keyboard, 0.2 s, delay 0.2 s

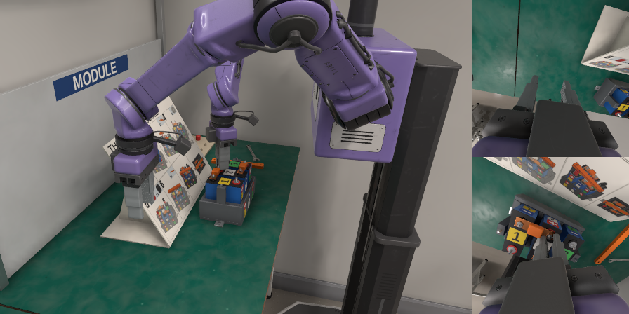R -25 500 984, 0 100 1, -39 -1 92, 13. L -176 422 640, 0 100 0, 18 0 98, 46. Base. Camera 1435, 1 44 90, 100 -3 0

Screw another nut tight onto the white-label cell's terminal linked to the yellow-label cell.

R> a4 w3 q24 z11
